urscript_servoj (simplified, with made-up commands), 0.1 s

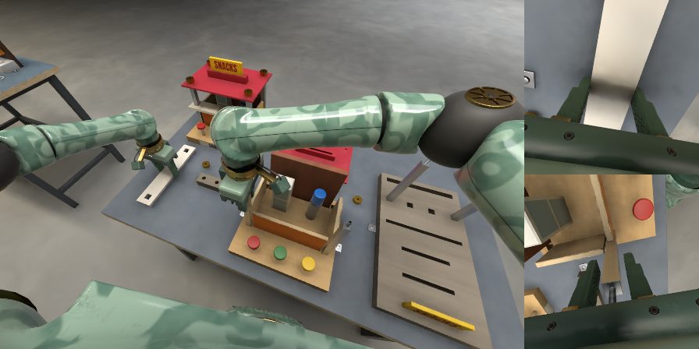R joints 96 -5 -100 92 117 -97 46, 372 98 166, 0 0 -100, -99 17 0, 31. L joints 72 55 -89 73 104 -78 31, 510 425 21, 0 0 -100, 17 99 0, 51. Torso joints 317. Base. Camera 148 15 584, 59 12 -80, 19 -98 0
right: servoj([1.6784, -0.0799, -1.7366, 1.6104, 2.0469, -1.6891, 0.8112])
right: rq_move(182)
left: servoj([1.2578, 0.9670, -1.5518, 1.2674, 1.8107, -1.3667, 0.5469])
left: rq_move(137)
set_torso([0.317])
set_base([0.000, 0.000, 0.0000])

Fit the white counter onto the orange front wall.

right: servoj([1.7049, -0.0742, -1.7241, 1.6223, 2.0759, -1.7002, 0.8183])
left: servoj([1.3198, 1.0202, -1.5472, 1.4159, 1.8351, -1.4647, 0.6129])
left: rq_move(160)
set_base([0.000, 0.000, 0.0002])
